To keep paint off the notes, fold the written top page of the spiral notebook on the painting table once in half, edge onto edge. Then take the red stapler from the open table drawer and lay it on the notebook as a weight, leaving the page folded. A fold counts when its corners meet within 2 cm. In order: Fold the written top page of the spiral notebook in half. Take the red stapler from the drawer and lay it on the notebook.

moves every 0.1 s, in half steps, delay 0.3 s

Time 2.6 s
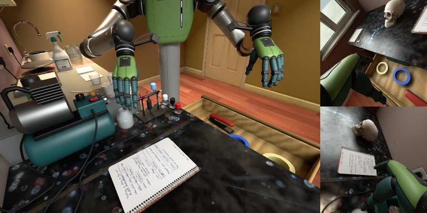C533 R474563364500600500507500400096t515488623i521606624m504606625r487607622l472604602e410535444 L586560382500600501493499600096t515512623i521394624m504394625r487393622l472396602e619552473

hold
R504508489t500506501i500494501m500494500r500494500l500496502
R511518474499498498500t500511501i500489501m500488500r500488500l500491504
R521532454t500511501i500488501m500488500r500488500
R527546437499496496500t500512500i500488500m500488500r500488500
R533554427499494496500t500502500i500499500m500499500r500494500l501495503
R533556425499494496500t500514500i500494500m500497500r500495500l501493503
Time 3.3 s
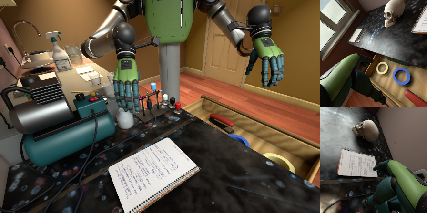C533 R476566358501600500507500400082t515498624i521595626m504596625r488596622l472597606e414536442 L586560382500600501493499600096t515512623i521394624m504394625r487393622l472396602e619552473

R533556425496496495500t500503500i500498500m500497500r500498500
R532558426496496495500t500504500i500496500m500495500r500497500l500496501
R529558433t500501500i500499500m500499500
R529556438498498497500t501518499i500492500m500496500
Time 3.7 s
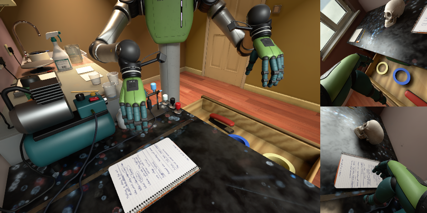C533 R483578342505600500511499401064t515509625i521587626m504590625r488588622l473590609e428537436 L586560382500600501493499600096t515512623i521394624m504394625r487393622l472396602e619552473

R523548450498498497500t500499500i500499500m500498500
R515538461t500495500m500498500
R509524476497498500500
hold
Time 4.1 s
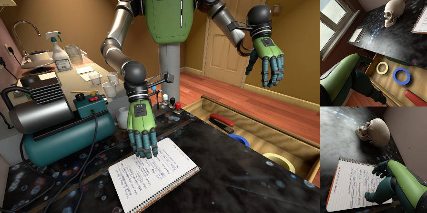C533 R489590329507600499514499401052t516517624i521583626m504586625r488586622l473588609e444535430 L586560382500600501493499600096t515512623i521394624m504394625r487393622l472396602e619552473

hold
R500500500
hold
R501512502499496506500
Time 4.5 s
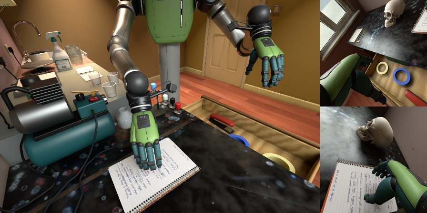C533 R490593326507600498514497401062t515508625i521586626m504586625r488586622l473588609e449533428 L586560382500600501493499600096t515512623i521394624m504394625r487393622l472396602e619552473

R500528503498488511500
R501540504498482517500
R500542503497482520500
R502530503498486514500
R500514500
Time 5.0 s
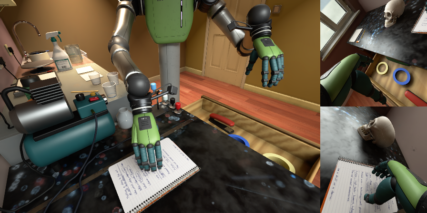C533 R490597326502600498520498402062t515508625i521586626m504586625r488586622l473588609e452533428 L586560382500600501493499600096t515512623i521394624m504394625r487393622l472396602e619552473

R500504500498498501500
hold
hold
hold
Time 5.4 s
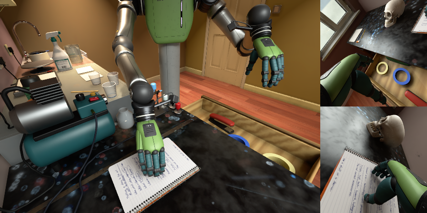C533 R490602327494600497528498404062t515508625i521586626m504586625r488586622l473588609e455533428 L586560382500600501493499600096t515512623i521394624m504394625r487393622l472396602e619552473

R500502500
R500504500
R500504500
hold
hold
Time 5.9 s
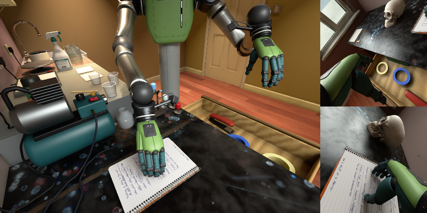C533 R490602327494600496529498404063t515508625i521586626m504586625r488586622l473588609e455533428 L586560382500600501493499600096t515512623i521394624m504394625r487393622l472396602e619552473

hold
R498506501
R502508503
R515508514
R531508524
R540508530
R540508530t504499500e490516510
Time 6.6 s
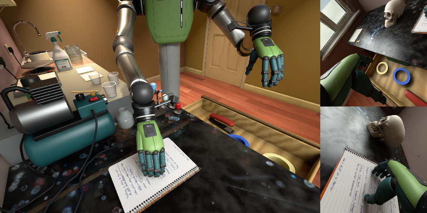C533 R491603327494600496528498404062t513508624i521586626m504586625r488586622l473588609e455534428 L586560382500600501493499600096t515512623i521394624m504394625r487393622l472396602e619552473

R526508521
Rt505499500
Rt506499500
hold
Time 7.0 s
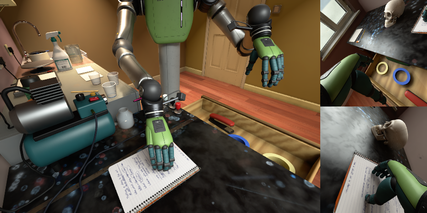C533 R498603332493600496529498404062t512508624i521586626m504586625r488586622l473588609e453537430 L586560382500600501493499600096t515512623i521394624m504394625r487393622l472396602e619552473

Rt506499500
Rt506500501
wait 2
R496492501499502498500
R489476498498504497500
R468464491495510496500t499500500
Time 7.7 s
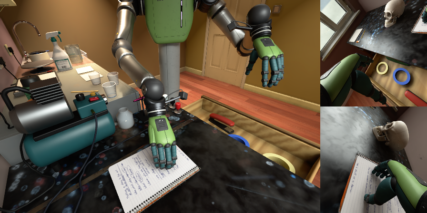C533 R499603333493600496529498404063t515508624i521586626m504586625r488586622l473588609e453537430 L586560382500600501493499600096t515512623i521394624m504394625r487393622l472396602e619552473

R451462485492514496500t497500500
R430474478490518493500t496500500
R417488473488520491500
R407500470486522491500
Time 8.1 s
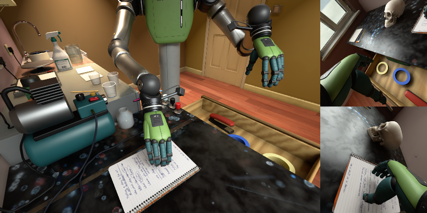C533 R493596331496600493522494403063t517508625i521586626m504586625r488586622l473588609e446537431 L586560382500600501493499600096t515512623i521394624m504394625r487393622l472396602e619552473

R410506470486524491500
R412510474486524491500
R421510475487520492500
R433508478491516494500
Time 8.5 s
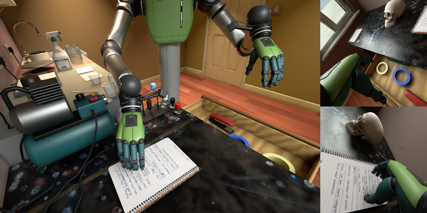C533 R474595324501599484505484401063t515508625i521586626m504586625r488586622l473588609e438539434 L586560382500600501493499600096t515512623i521394624m504394625r487393622l472396602e619552473

R456506485494512495500
R477502493
hold
hold
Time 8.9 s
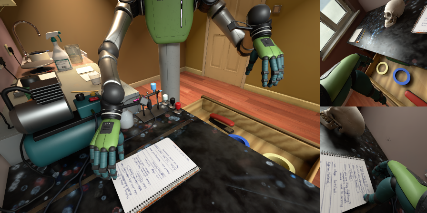C533 R460597319503597476492477403063t515508625i521586626m504586625r488586622l473588609e435539435 L586560382500600501493499600096t515512623i521394624m504394625r487393622l472396602e619552473

hold
Rt517482499i500504501m500517500r500513500l500510497
Rt516481499i500513499m500518500r499518498l499515494
Rt517483496i500513498m500518498r499518497l498513494
Rt519493495i500512498m500518497r499515496l498508496
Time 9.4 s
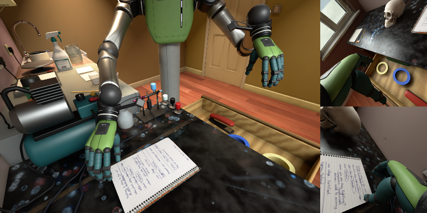C533 R459597319503597476491476403080t524497626i521589626m504595626r487594622l472594607e435539435 L586560382500600501493499600096t515512623i521394624m504394625r487393622l472396602e619552473

Rt519497495i500507499m500514497r500511498l498507496
Rt518499495i500505499m500511498r500508498l498507496
Rt517500495i500505499m500508499r500506499l498507495
Rt515501494i501505499m500506499r499506498
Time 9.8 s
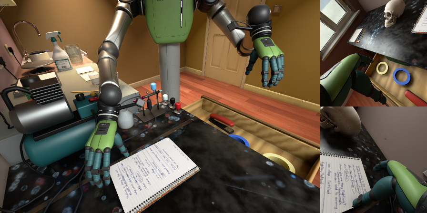C533 R459597319503597476491476403096t545487620i521603624m504615623r486612618l470605602e435539435 L586560382500600501493499600096t515512623i521394624m504394625r487393622l472396602e619552473

Rt516502493i501505499r499505499
Rt516502492i500505498
Rt515502492r500501500
Rt515503491i500502499
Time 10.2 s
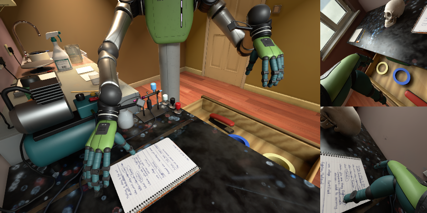C533 R459597319503597476491476403096t568488611i522610622m504623622r486621616l469610599e435539435 L586560382500600501493499600096t515512623i521394624m504394625r487393622l472396602e619552473

Rt507502496i501507497
Rt515505488
Rt515505488
Rt513505488
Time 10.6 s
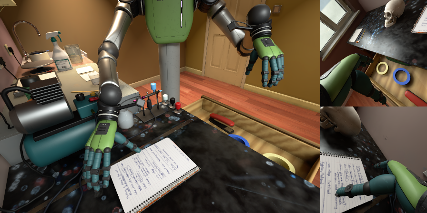C533 R459597319503597476491476403096t584491602i522612622m504624622r486621616l469610599e435539435 L586560382500600501493499600096t515512623i521394624m504394625r487393622l472396602e619552473

Rt511505488
Rt511505487
Rt509505488
Rt509506487
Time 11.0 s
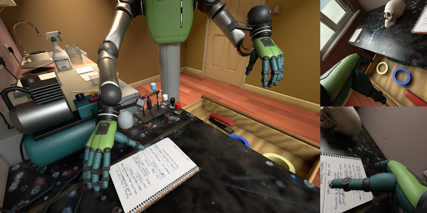C533 R459597319503597476491476403096t600497588i522616620m504624622r486621616l469610598e435539435 L586560382500600501493499600096t515512623i521394624m504394625r487393622l472396602e619552473

Rt507506489
hold
hold
R500524500500500503500
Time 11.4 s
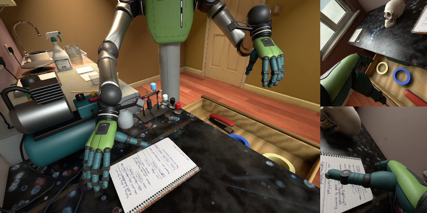C533 R459597319503597476491476403096t613504571i522616620m504624622r486621616l469611597e435539435 L586560382500600501493499600096t515512623i521394624m504394625r487393622l472396602e619552473

R498548501499498506500
R496564505502498509500
R498498497500500500500
hold
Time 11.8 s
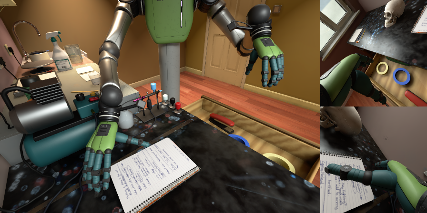C533 R460599319502597475492476403096t615506568i522616620m504624622r486621616l468612597e437539434 L587560382500600501493499600096t515512623i521394624m504394625r487393622l472396602e619552473

hold
hold
hold
R500500500500506500500
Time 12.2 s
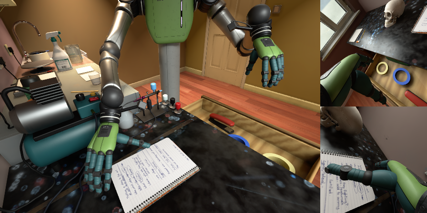C533 R460599319502597475492476403096t615506568i522616620m504624622r486621616l468612597e437539434 L586560382500600501493499600096t515512623i521394624m504394625r487393622l472396602e619552473

R504502502501514502500
R512504503501520502500
R515508504502522503500
R511522502502520503500 L500500500
R510534500501516502500
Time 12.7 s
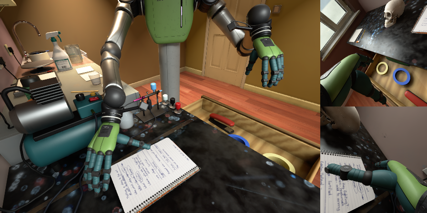C533 R460599319499597476483476404096t615506568i522616620m504624622r486621616l468612597e440540434 L586560382500600501493499600096t515512623i521394624m504394625r487393622l472396602e619552473

R507540502500512500500
R506538501500508500500
R504532502
R505522504
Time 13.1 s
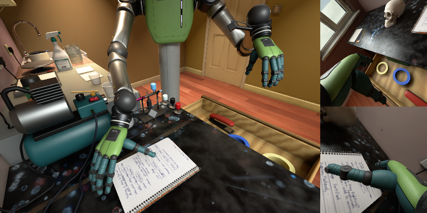C533 R462606320496597478471477407096t615506568i522616620m504624622r486621616l468612597e449540432 L586560382500600501493499600096t515512623i521394624m504394625r487393622l472396602e619552473

R506512505
R510504507
R517500512
R522500516
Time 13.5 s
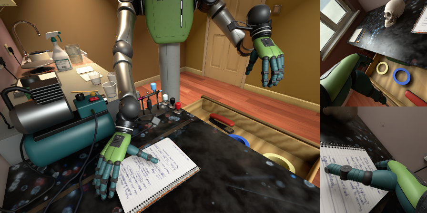C533 R463611320495597478470477407096t615506568i522616620m504624622r486621616l468612597e454539431 L586560382500600501493499600096t515512623i521394624m504394625r487393622l472396602e619552473

R526500518
R526500518i501503498
R523500517i502506497
R522500516i503507496
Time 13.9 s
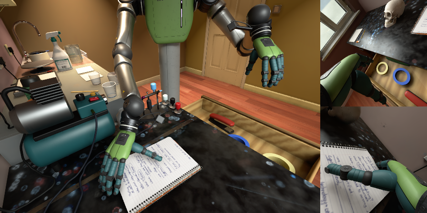C533 R468611323495597478470477407096t615506568i522617619m504624622r486621616l468612597e451543434 L586560382500600501493499600096t515512623i521394624m504394625r487393622l472396602e619552473

R520500513i503507496
R513502510
Ri500498501
hold
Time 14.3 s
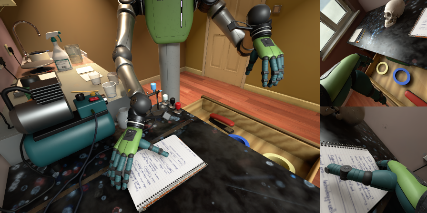C533 R473611327495597478470477407096t615506568i524625615m504624622r486621616l468612597e450546437 L586560382500600501493499600096t515512623i521394624m504394625r487393622l472396602e619552473

hold
R500500500
hold
hold
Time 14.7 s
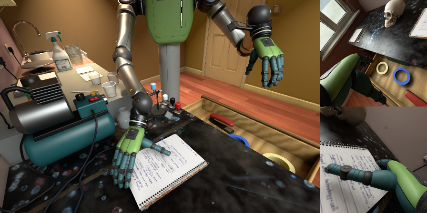C533 R473611327495597478470477407096t615506568i524623615m504624622r486621616l468612597e450546437 L586560382500600501493499600096t515512623i521394624m504394625r487393622l472396602e619552473

hold
R504500502
R508500504
R510502507
R508502507
R505502504
hold
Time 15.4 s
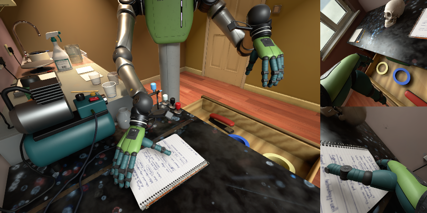C533 R474611328495597478470477407096t615506568i523623615m504624622r486621616l468612597e450547438 L586560382500600501493499600096t515512623i521394624m504394625r487393622l472396602e619552473

R501500502
hold
hold
hold
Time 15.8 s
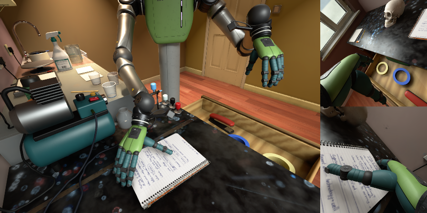C533 R475611329495597478470477407096t615506568i523624615m504624622r486621616l468612597e450547438 L586560382500600501493499600096t515512623i521394624m504394625r487393622l472396602e619552473

hold
R494496495
R488488491
R491464494504498499500
R499440498508496497500e465486494
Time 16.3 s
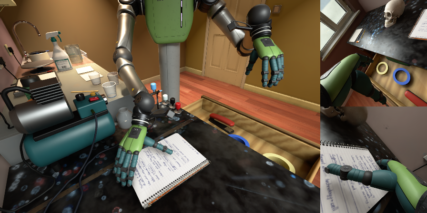C533 R475611329495597478470477407096t615506568i523624615m504624622r486621616l468612597e450547438 L586560382500600501493499600096t515512623i521394624m504394625r487393622l472396602e619552473

R503424500508494497500
R503430500509496498500
R503458500
hold
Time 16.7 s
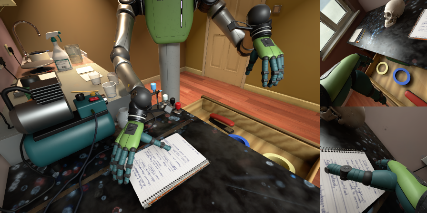C533 R473601328497598481472481406096t615506568i524622616m504624622r486621616l468612597e444545437 L586560382500600501493499600096t515512623i521394624m504394625r487393622l472396602e619552473

hold
R500500500
R501498502500498500500t491493514i497476510m500480504r502483505l504491506
R505498506500494500500t466486537i497470509m500474503r502478505l504487508
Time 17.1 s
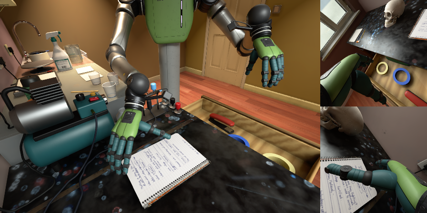C533 R474594328497599484473484405096t615506568i524622616m504624622r486621616l468612597e443543436 L586560382500600501493499600096t515512623i521394624m504394625r487393622l472396602e619552473

R510496510500490500500t437488549i498472506m500476502r501478504l503486508
R518492517500486500500t413501539i500485501m500488500r500486501
R523490523500480500500t434507519i500495500m500489500r500488500l501493504
R527490525500478500500i500496500m500495500r500496500l501493503
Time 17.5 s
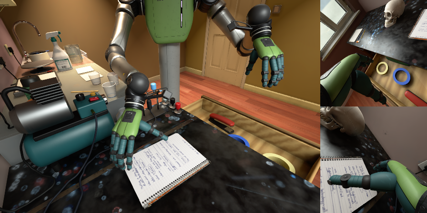C533 R476593330498599484478484404087t566491613i521591625m504597625r487597622l472598606e441544437 L586560382500600501493499600096t515512623i521394624m504394625r487393622l472396602e619552473

R527488525500478500500t490508500m500495500r500495500l501493502
R527490525500478500500t498502500i500497500m500498500
R527492525500478500500t500517501i500490500m500493500
R527498525500478500500t500504500i500501500m500497500
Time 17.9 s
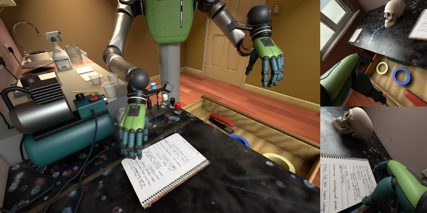C533 R481591334500599483492484402072t515501624i521586625m504590625r488590622l472589609e436546440 L586560382500600501493499600096t515512623i521394624m504394625r487393622l472396602e619552473

R531504527500478500500t500502499i500503500r500499500
R528512527501480502500t500497499l500501500
R527516525501482502500
R521516522500484500500
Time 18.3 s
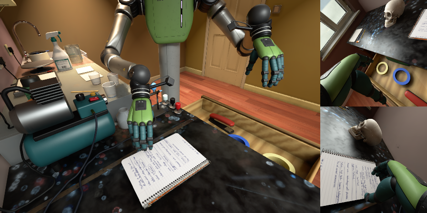C533 R487591340502599483508483402061t515509625i521584625m504585625r488587622l473584610e433547442 L586560382500600501493499600096t515512623i521394624m504394625r487393622l472396602e619552473

R516512515499488498500l500502499
R509508508500494500500
hold
R500500500l500501500
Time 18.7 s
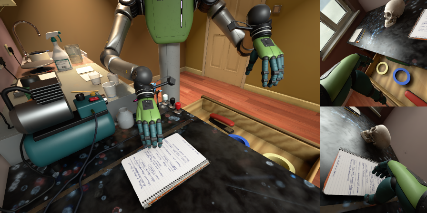C533 R491594345504599484520483403062t515508624i521585625m504585625r488586622l473585610e432549444 L586560382500600501493499600096t515512623i521394624m504394625r487393622l472396602e619552473

Rl500501500
Re494492495
Rl499502499e486482488
Re480472483
Re480466480
